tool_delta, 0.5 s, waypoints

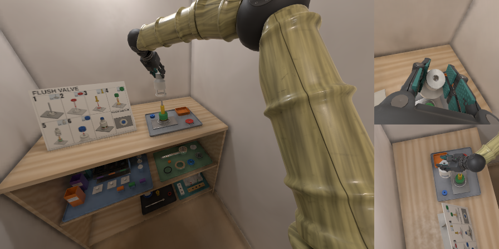R -169 148 798, 15 68 72, 98 0 -20, 39. Base. Camera 451, 0 54 84, 100 0 0

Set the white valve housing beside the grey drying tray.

R434491589484501515491 B500500500
